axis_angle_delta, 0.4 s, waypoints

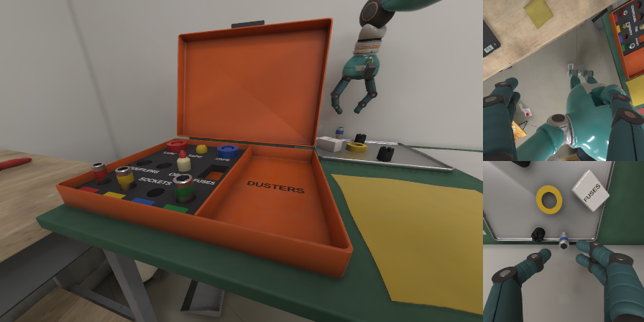R 341 -694 1025, 9 -16 -98, 83 56 -1, 36, tips 0 -27 145, 12 26 147, -12 26 147. L 290 233 1353, 0 0 -100, 0 -100 0, 126, tips 0 75 145, 12 -74 147, -12 -74 147. Base. Head -43 23. Camera 176 -63 1071, 67 -63 -39, -68 -73 0

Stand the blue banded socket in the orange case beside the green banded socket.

right position: 1.5 -2.3 -2.7; rotation: -0.25 -0.27 -0.93 2.7; gripper: 3.6; thumb: 0.0 0.0 0.0; index: 0.0 0.0 0.0; middle: 0.0 -0.1 0.0
left position: 0.0 0.0 0.0
base: 0.0 0.0 0.0
